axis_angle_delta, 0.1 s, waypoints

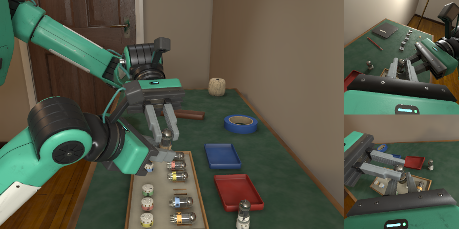R 575 -201 159, 62 63 -46, 62 -76 -21, 24. L 580 -201 194, 29 -84 -47, -94 -33 2, 21. Camera 601 -705 425, -2 93 -36, 100 2 1

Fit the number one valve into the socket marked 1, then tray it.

right position: 0.0 -0.1 0.2; rotation: -0.08 0.99 0.07 0.1; gripper: 0.0
left position: 0.0 -0.1 0.6; rotation: 0.78 0.51 -0.37 0.7; gripper: 0.0
